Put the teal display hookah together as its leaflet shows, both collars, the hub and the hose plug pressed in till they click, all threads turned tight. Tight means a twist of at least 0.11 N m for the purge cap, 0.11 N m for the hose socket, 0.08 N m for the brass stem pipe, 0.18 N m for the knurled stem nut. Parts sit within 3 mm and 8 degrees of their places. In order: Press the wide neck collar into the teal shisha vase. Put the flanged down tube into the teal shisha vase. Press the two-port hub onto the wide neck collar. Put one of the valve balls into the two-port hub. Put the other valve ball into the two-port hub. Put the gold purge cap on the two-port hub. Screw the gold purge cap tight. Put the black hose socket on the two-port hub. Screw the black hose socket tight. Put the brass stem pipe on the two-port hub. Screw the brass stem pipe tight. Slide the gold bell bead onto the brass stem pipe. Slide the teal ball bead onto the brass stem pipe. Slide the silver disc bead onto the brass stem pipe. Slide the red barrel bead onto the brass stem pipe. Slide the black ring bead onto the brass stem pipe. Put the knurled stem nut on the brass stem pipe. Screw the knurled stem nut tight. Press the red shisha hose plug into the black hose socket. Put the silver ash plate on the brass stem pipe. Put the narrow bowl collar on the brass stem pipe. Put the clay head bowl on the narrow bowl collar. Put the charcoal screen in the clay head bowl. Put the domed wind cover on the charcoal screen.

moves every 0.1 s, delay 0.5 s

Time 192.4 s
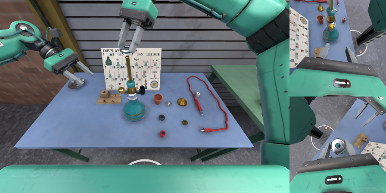C548 R478536338459582460431500572050e582518325 L432567339568571480473500404056e340536275 E500548

R502509502
R502510501
R502510500
R501515499
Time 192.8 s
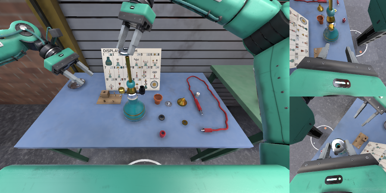C548 R478536338459582460431500572050e582518325 L432567339568571481473500404056e340536275 E500548

R501524499
R501529499e505513503
R501531500e505513503
R501531500
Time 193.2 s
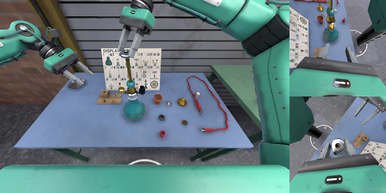C548 R478540339459582460430500572050e583520325 L432567339568571481473500404056e340536275 E500548

R501532499
R501531500
R501527500
R501520500
